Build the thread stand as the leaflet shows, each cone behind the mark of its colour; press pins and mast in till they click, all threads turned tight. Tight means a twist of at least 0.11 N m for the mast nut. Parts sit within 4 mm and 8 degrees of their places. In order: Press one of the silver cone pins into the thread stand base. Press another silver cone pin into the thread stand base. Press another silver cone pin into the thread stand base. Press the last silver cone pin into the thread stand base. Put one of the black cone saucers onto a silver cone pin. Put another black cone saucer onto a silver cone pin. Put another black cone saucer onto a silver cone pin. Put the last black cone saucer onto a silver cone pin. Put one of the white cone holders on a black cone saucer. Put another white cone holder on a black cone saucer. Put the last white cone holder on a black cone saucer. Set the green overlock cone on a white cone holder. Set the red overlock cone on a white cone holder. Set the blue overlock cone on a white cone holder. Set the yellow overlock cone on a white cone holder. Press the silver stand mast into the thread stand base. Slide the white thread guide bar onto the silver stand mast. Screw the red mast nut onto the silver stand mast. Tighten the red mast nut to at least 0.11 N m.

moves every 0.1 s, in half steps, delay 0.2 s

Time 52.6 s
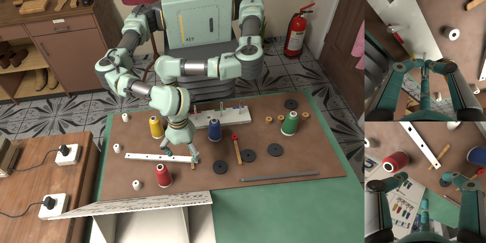C550 R475682365500600500598500519080t500452647i541524647m459524647e421629411 L463700425500600500507500400001t500507645i509495645m493496646e533635418

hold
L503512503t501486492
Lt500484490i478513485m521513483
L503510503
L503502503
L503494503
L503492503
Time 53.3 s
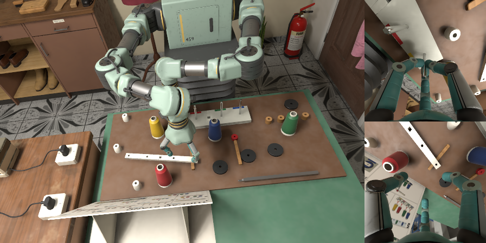C550 R475682365500600500598500519080t500452647i541524647m459524647e422629411 L463701425500600500507500400001t500507645i510495645m493496645e533636418

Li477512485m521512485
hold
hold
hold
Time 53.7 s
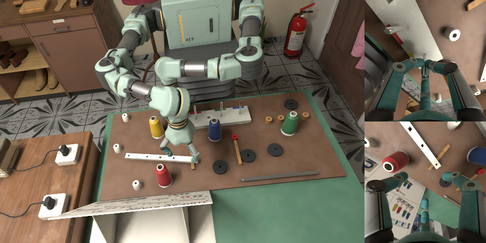C550 R475682365500600500598500519080t500452647i541524647m459524647e422629411 L464700425500600500507500400001t500507645i510495645m493496645e533636418

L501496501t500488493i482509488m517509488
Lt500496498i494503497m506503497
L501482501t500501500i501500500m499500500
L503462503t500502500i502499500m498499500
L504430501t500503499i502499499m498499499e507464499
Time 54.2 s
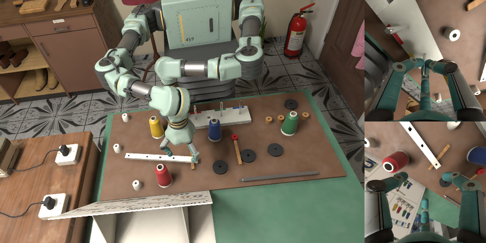C550 R475682365500600500598500519080t500452647i541524647m459524647e421628411 L464700425500600500507500400003t500508646i510495646m492496646e533636418

R506498503 L513410504t500499499i499500499m501500499
R525498505500494500500 L535414507500496500500t500504500i503498500m496497500
R551502508500486500500 L564432512500494500500t500514501i511493501m488493501
R584510509500474500500 L595454515500490500500t500523502i518489501m480489501
